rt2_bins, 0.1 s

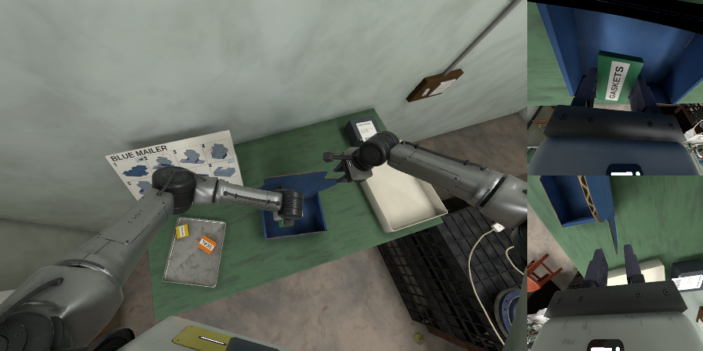R 520 -183 239, -9 20 -97, 94 35 -1, 28. L 370 -33 105, 0 0 -100, 31 -95 0, 51. Base. Head 13 69. Camera 214 13 883, 35 8 -93, 23 -97 0

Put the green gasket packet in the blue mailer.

0 128 128 128 128 128 128 178 133 114 128 127 128 130 122 128 128 128 128 128
